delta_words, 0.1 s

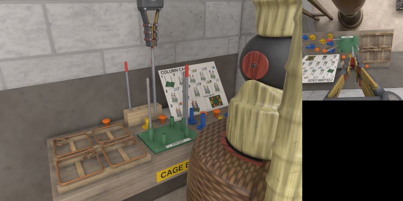R 0 68 858, 0 100 1, -88 0 -47, 10. Base. Camera 518, -2 35 94, 100 5 0

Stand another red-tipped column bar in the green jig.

R right 22 down 23 near 51 tipnear 1 close 10 B500500500
